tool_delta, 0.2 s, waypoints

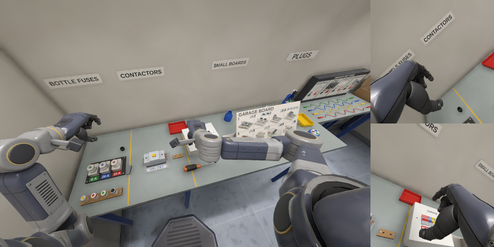R 19 481 367, -15 94 31, -8 -32 94, 51, tips 15 2 125, 15 92 125, 7 43 75, -10 40 66, -21 39 60. L -344 378 307, 0 92 39, 0 39 -92, 32, tips 15 -15 125, 15 -78 126, 7 -44 74, -10 -40 66, -22 -39 59. Base. Camera 724, 0 74 67, 100 0 0

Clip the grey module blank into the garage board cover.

R501500500500500500499t500500500i500500500m500500500r500500500l500500500 L499501500500500501501t500500500i500500500m500500500r500500500l501500500 B484582547
